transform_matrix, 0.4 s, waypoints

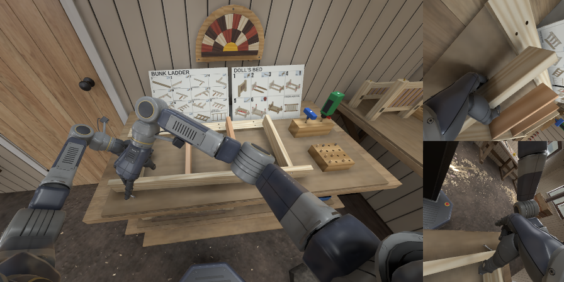R 388 203 956, 9 15 -98, -87 50 0, 71, tips 15 -12 123, 15 104 124, 6 43 74, -10 40 66, -22 39 60. L 591 238 892, 2 -100 -8, -20 -8 98, 27, tips 14 -28 121, 21 -75 124, 5 -65 124, -12 -70 119, -27 -83 109. Base. Head -4 45. Camera 117 -4 1395, 70 -5 -71, -7 -100 0
right matrix: -0.490 -0.867 0.088 0.388 -0.854 0.498 0.154 0.203 -0.177 0.000 -0.984 0.956; gripper: 0.071; thumb: 0.015 -0.012 0.123; index: 0.015 0.104 0.124; middle: 0.006 0.043 0.074; ring: -0.010 0.040 0.066; little: -0.022 0.039 0.060
left matrix: 0.980 -0.196 0.024 0.591 0.007 -0.085 -0.996 0.238 0.198 0.977 -0.082 0.892; gripper: 0.027; thumb: 0.014 -0.028 0.121; index: 0.021 -0.075 0.124; middle: 0.005 -0.065 0.124; ring: -0.012 -0.070 0.119; little: -0.027 -0.083 0.109
base: 0.000 0.000 0.000
head: -0.070 0.784

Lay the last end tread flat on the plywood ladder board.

right matrix: -0.490 -0.867 0.089 0.387 -0.854 0.498 0.153 0.204 -0.177 -0.001 -0.984 0.957; thumb: 0.015 -0.011 0.124; index: 0.015 0.105 0.124; little: -0.021 0.039 0.060
left matrix: 0.979 -0.203 0.025 0.589 0.007 -0.088 -0.996 0.209 0.204 0.975 -0.085 0.893; gripper: 0.000; thumb: 0.017 -0.064 0.110; index: 0.021 -0.042 0.115; middle: 0.005 -0.048 0.119; ring: -0.013 -0.066 0.120; little: -0.026 -0.076 0.110
base: 0.002 0.028 -0.001
